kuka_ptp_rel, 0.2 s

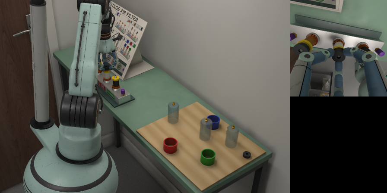R joints -53 29 97 -8 50 167, 300 410 969, -1 -1 -100, -32 -95 1, 23, tips 0 -19 146, 17 10 147, -18 10 146. Torso joints 283. Base. Camera -465 -1045 1991, 45 67 -59, 83 -56 -1

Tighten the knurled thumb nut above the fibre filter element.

GRIP(8.4)
SET_thumb({thumb_x 0.0, thumb_y -3.1, thumb_z 0.3})
SET_index({index_x 2.8, index_y 1.8, index_z 1.4})
SET_middle({middle_x -3.8, middle_y 1.0, middle_z 1.3})
